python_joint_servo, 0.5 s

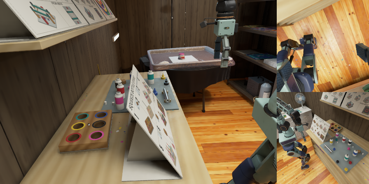R joints 24 -6 -33 124 -4 61 -55, 196 -279 1104, 0 0 -100, 0 -100 0, 138. Torso joints 387. Base. Camera 393 582 1342, 19 -90 -40, -98 -18 -7
arm.servo_j([0.415, -0.110, -0.580, 2.165, -0.070, 1.070, -0.959])
arm.gripper.move(0.138)
torso.move(0.387)
base.move(0.000, 0.000, 0.000)

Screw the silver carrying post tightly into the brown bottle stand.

arm.servo_j([0.414, -0.112, -0.579, 2.166, -0.070, 1.070, -0.957])
base.move(0.037, -0.070, 0.088)
